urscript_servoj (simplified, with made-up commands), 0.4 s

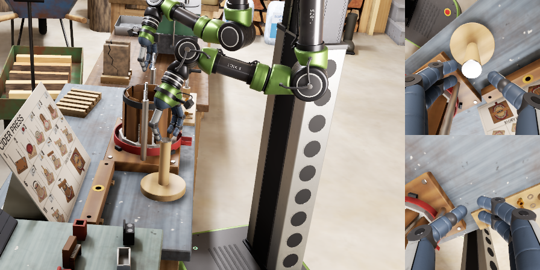R joints 54 -13 116 41 -107 89, 301 -408 203, 0 0 -100, -68 -74 0, 14, tips 0 -16 145, 12 15 147, -12 15 147. L joints -29 -16 116 -34 -80 -121, 386 119 193, 0 0 -100, 87 50 0, 41, tips 0 30 145, 12 -28 147, -12 -29 146. Torso joints 738. Base. Camera 838 1478 905, -35 -83 -44, -93 35 8
right: servoj([0.9471, -0.2275, 2.0234, 0.7214, -1.8720, 1.5607])
right: rq_move(227)
right: set_thumb([0.000, -0.016, 0.145])
right: set_index([0.012, 0.015, 0.147])
right: set_middle([-0.012, 0.015, 0.147])
left: servoj([-0.5075, -0.2713, 2.0323, -0.5893, -1.3884, -2.1174])
left: rq_move(171)
left: set_thumb([0.000, 0.030, 0.145])
left: set_index([0.012, -0.028, 0.147])
left: set_middle([-0.012, -0.029, 0.146])
set_torso([0.738])
set_base([0.000, 0.000, 0.0000])

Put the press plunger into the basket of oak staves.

right: rq_move(228)
left: servoj([-0.5078, -0.2795, 2.0056, -0.5934, -1.3592, -2.0973])
left: set_index([0.012, -0.029, 0.147])
